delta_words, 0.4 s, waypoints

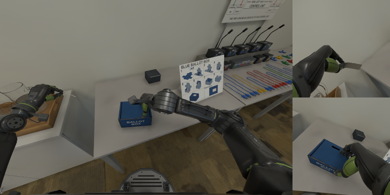R -19 413 312, -28 96 2, -12 -6 99, 60, tips 15 9 124, 21 84 125, 4 84 125, -12 85 122, -27 87 109. L -466 363 390, 2 64 77, -4 77 -64, 0, tips 15 -40 125, 17 -50 125, 6 -45 62, -11 -43 56, -22 -42 51. Base. Head 0 46. Camera 571, 0 72 69, 100 0 0

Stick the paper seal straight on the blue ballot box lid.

R right 1 tipaway 0 open 1t500499500i500500500m500500500r500500500 L right 1 away 1 tipaway 0 open 1t505490497i501506498m500500500r500500500l500500500 B490534500 E499500
